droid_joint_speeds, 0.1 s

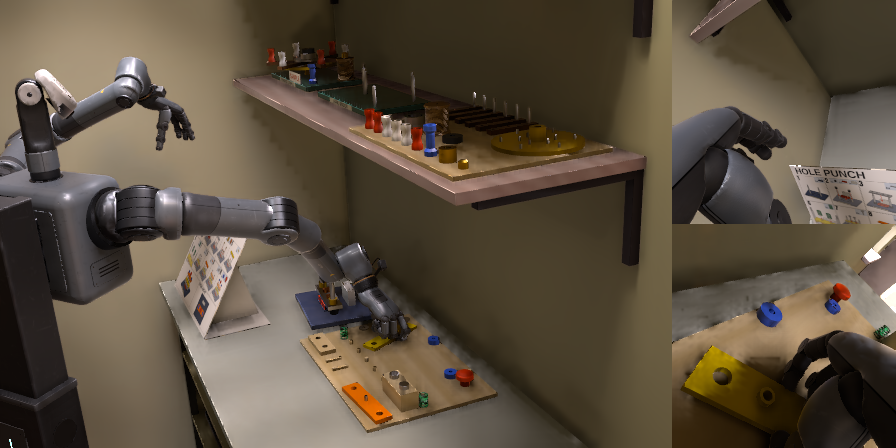R joints 62 55 -102 59 75 -74 142, 570 -522 828, 1 0 -100, -40 -91 -1, 20, tips 16 21 107, 26 71 108, 6 44 72, -13 40 64. L joints 82 58 -44 116 71 -102 69, 556 88 1315, 0 0 -100, -100 0 0, 96, tips 17 13 122, 29 -106 123, 6 -107 125, -18 -107 121. Torso joints 739. Base. Camera -1045 -1360 1779, 81 49 -33, 49 -87 -7

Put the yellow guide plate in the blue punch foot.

[0.20, 0.26, -0.13, 0.47, -0.05, -0.03, 0.15, 0.95, 0.000, 0.000, 0.000, 0.000, 0.000, 0.000, 0.000, 0.000, 0.000, 0.000, 0.000, 0.000, 0.01, 0.00, 0.01, 0.00, 0.01, -0.01, 0.00, 0.00, 0.000, 0.000, 0.000, 0.000, 0.000, 0.000, 0.000, 0.000, 0.000, 0.000, 0.000, 0.000, -0.004, 0.000, 0.000, 0.00]
